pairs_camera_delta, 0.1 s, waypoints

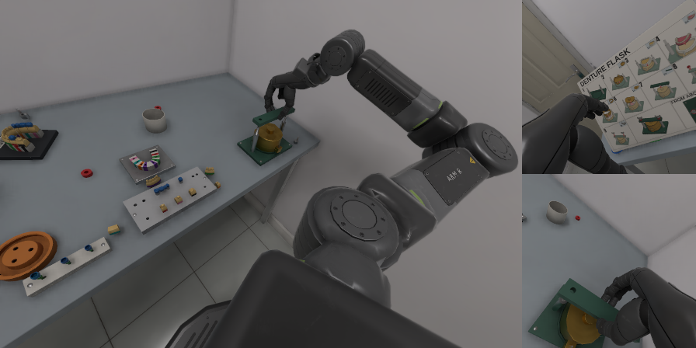R 43 -181 570, -20 64 74, -68 -64 36, 23, tips 15 27 124, 23 65 126, 7 65 125, -10 43 56, -22 42 51. L -472 276 -53, -48 42 77, 72 69 8, 96, tips 15 12 123, 21 -106 124, 4 -106 125, -13 -107 122, -28 -104 102. Base. Head -60 43. Camera 1202, 21 -63 -75

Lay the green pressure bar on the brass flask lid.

R: position x=+0 y=+1 z=+1 rotation rx=-0.1 ry=+0.0 rz=+0.0 grip=-15 thumb thumb_x=+2 thumb_y=+24 thumb_z=-8 index index_x=-2 index_y=-13 index_z=-4 middle middle_x=-1 middle_y=-11 middle_z=-4 ring ring_x=+1 ring_y=+0 ring_z=+0 little little_x=+0 little_y=+0 little_z=+0 | L: position x=-1 y=-1 z=+0 rotation rx=+0.2 ry=+0.5 rz=-0.2 | base forward=+0 left=-1 turn_left=+0.0
